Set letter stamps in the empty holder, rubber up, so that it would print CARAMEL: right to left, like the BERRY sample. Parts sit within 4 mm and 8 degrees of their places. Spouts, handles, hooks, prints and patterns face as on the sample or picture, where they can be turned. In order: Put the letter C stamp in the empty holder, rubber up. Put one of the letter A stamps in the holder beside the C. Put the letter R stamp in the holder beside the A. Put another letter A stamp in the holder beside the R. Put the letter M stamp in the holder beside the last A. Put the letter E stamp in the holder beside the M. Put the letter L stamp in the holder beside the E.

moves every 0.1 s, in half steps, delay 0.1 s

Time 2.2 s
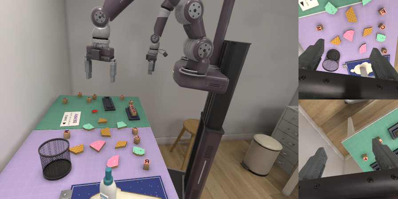C523 R511566534500600500482500402094e537444533 L455550410499600500598501482094e508450424

L504496503
hold
hold
L504500501500498500460
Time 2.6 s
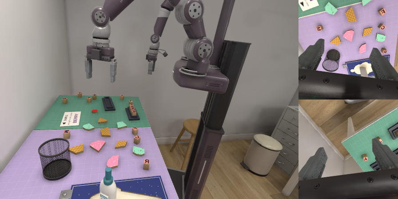C523 R511566534500600500482500402094e537444533 L455550411499600500598501482094e509450425

L510506500500494500460
L516516499500486500460
L529532497500474500488
L541550498500462500500
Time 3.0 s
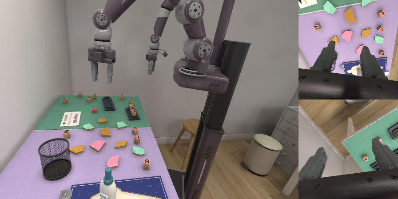C523 R511566534500600500482500402094e537444533 L457553410499600500599501490050e509450424

L556570496500454500500
L566586494500450500500
L572592495500450500500
L574594496500450500500
